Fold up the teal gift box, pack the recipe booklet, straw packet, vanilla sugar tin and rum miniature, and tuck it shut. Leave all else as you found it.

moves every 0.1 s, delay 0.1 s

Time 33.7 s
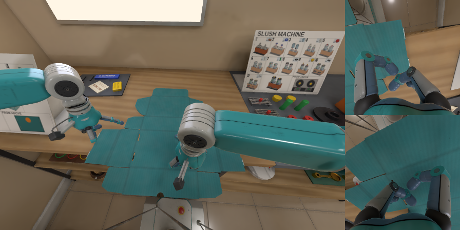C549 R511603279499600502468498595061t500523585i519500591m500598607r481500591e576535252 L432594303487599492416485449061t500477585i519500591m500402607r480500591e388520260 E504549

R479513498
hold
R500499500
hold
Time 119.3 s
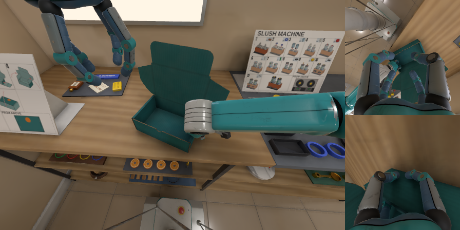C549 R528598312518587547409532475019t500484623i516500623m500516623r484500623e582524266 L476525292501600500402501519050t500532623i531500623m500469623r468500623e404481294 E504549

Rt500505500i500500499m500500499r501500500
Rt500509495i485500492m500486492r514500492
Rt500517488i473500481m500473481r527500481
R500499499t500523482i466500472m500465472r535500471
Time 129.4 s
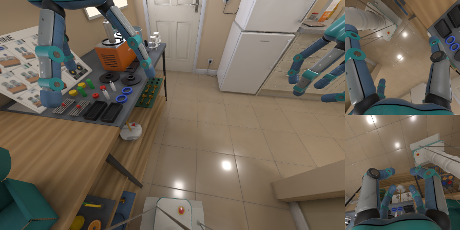C549 R572535294500600500406500465046t500471623i529500623m500530623r470500623e635489253 L477525292501600500402501519126t500573623i596500608m500428623r404500608e408482298 E504549

B495435468
B494433470
B493433458
B494433447
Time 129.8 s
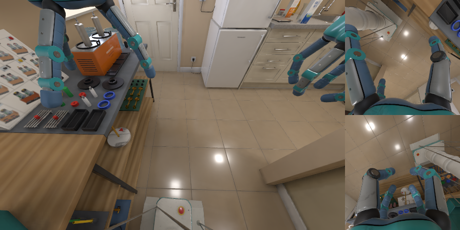C549 R572535293500600500406500465046t500471623i529500623m500530623r470500623e635488254 L477525292501600499402501519126t500573623i596500608m500428623r404500608e406481294 E504549

B496432446
B499431458
B502430474
R498498500 B504429488
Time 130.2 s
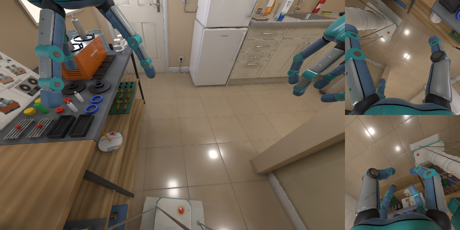C549 R572535294500600500406500465046t500471623i529500623m500530623r470500623e634489255 L477525292501600500402501519126t500573623i596500608m500428623r404500608e406482295 E504549

R499498499500499500500 B503428501
B495428504
B480430487
B467432479
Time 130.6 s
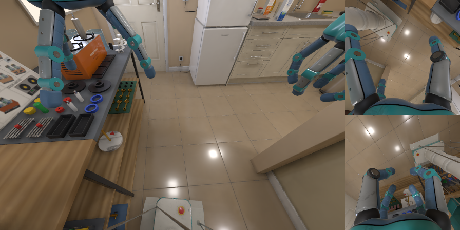C549 R572535293500600499407500464046t500471623i529500623m500530623r470500623e634488254 L477525292501600499402501519126t500573623i596500608m500428623r404500608e405481290 E504549

B457433477
B450434477
B446435478
B444436478
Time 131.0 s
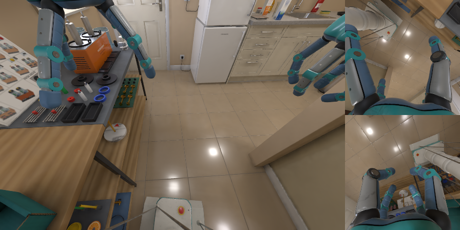C549 R572535293500600500407500464046t500471623i529500623m500530623r470500623e634489253 L477525292501600500402501519126t500573623i596500608m500428623r404500608e405481291 E504549

B447437479
B453438479
B462439479
B474439479
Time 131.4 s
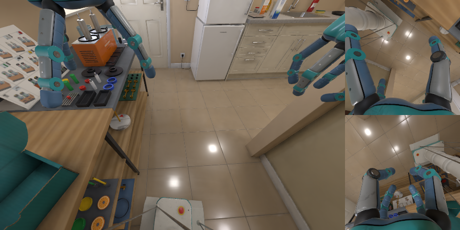C549 R572535294500600500407500464046t500471623i529500623m500530623r470500623e634489256 L477525292501600500402501519126t500573623i596500608m500428623r404500608e405482293 E504549

B487439479
L500500502
hold
hold
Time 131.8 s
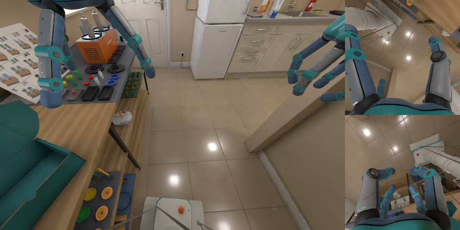C549 R572535294500600500407500464046t500471623i529500623m500530623r470500623e635489255 L477525292501600500402501519126t500573623i596500608m500428623r404500608e406482295 E504549

hold
L498498498
hold
hold
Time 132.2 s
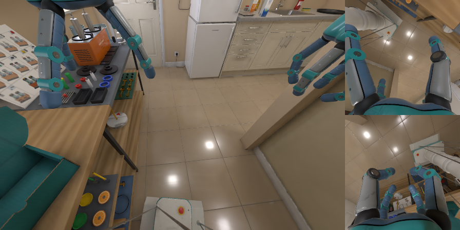C549 R572535293500600500407500464046t500471623i529500623m500530623r470500623e634489257 L477525292501600500402501519126t500573623i596500608m500428623r404500608e405481293 E504549

hold
hold
B500500500
B505500502
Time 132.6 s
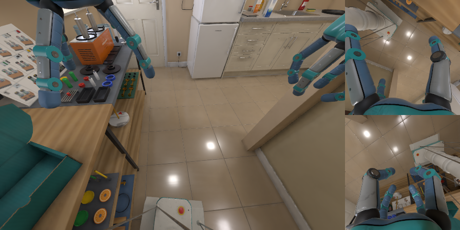C549 R571535293500600500407500464046t500471623i529500623m500530623r470500623e634489255 L477525292501600500402501519126t500573623i596500608m500428623r404500608e405481294 E504549

B520499504
B537499505
B548501511
B553501505
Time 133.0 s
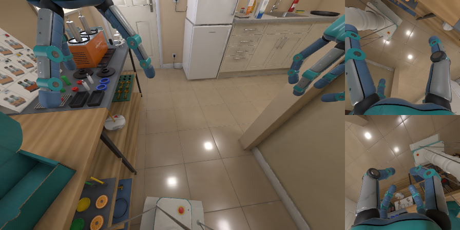C549 R572535294500600500407500464046t500471623i529500623m500530623r470500623e634489261 L477525292501600500402501519126t500573623i596500608m500428623r404500608e405482298 E504549

B553501501
B549501498
B539501498
B524501499
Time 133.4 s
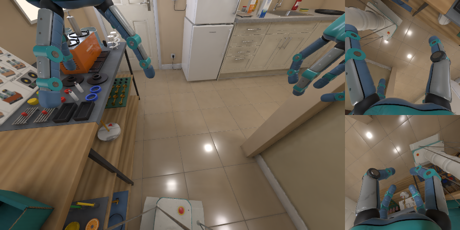C549 R572535293500600500407500464046t500471623i529500623m500530623r470500623e634488258 L477525292501600500402501519126t500573623i596500608m500428623r404500608e405481295 E504549

B509501503
B500501510
B495501518
B491502531
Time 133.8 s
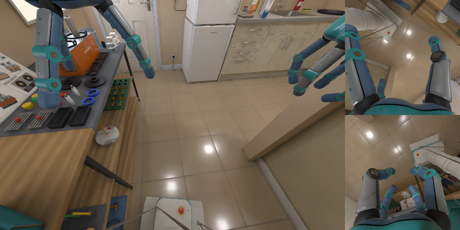C549 R572535293500600500407500464046t500471623i529500623m500530623r470500623e634489258 L477525292501600500402501519126t500573623i596500608m500428623r404500608e404482293 E504549

L499500502 B488502543
R499499500 B486503553
B483504562
R499498499 L500498498 B481506572
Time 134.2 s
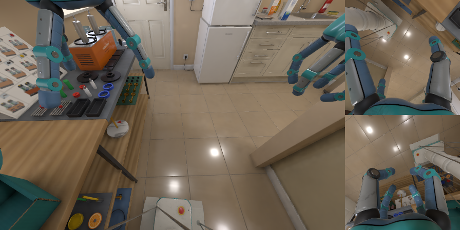C549 R571535294500600500407500464046t500471623i529500623m500530623r470500623e633489258 L477525292501600500402501519126t500573623i596500608m500428623r404500608e403481291 E504549

B481507584
L499499500 B480508595
B480510600
L499499499 B480511601
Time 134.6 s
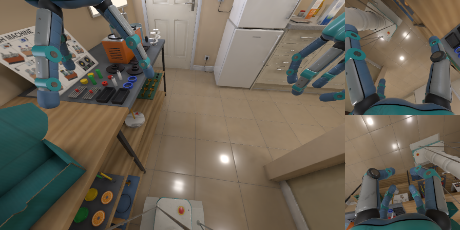C549 R571535294500600500407500464046t500471623i529500623m500530623r470500623e632489260 L476525292501600500402501519126t500573623i596500608m500428623r404500608e402481290 E504549

R500499499 B481513599
B483516594
B485517589
B488519581
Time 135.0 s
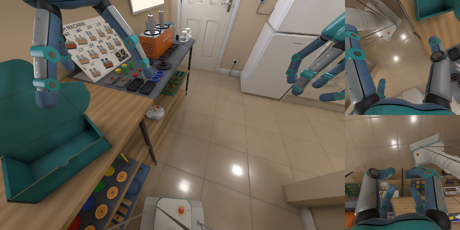C549 R571535294500600500407500464046t500471623i529500623m500530623r470500623e633489259 L476525292501600500402501519126t500573623i596500608m500428623r404500608e403481291 E504549

B491521571
L501499500 B495522559
B499524545
hold
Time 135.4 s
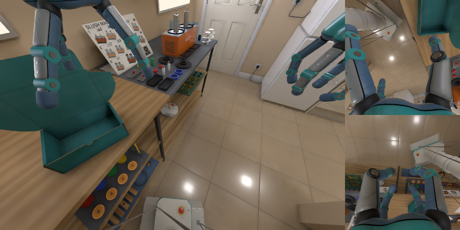C549 R571535294500600500407500464046t500471623i529500623m500530623r470500623e633489260 L476525292501600500402501519126t500573623i596500608m500428623r404500608e403482293 E504549

R501500500
hold
L501498498
hold
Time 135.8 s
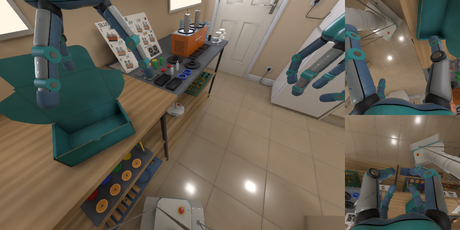C549 R571535294500600500407500464046t500471623i529500623m500530623r470500623e633489257 L476525292501600500402501519126t500573623i596500608m500428623r404500608e404481294 E504549

R500498499 L500499500
hold
hold
hold
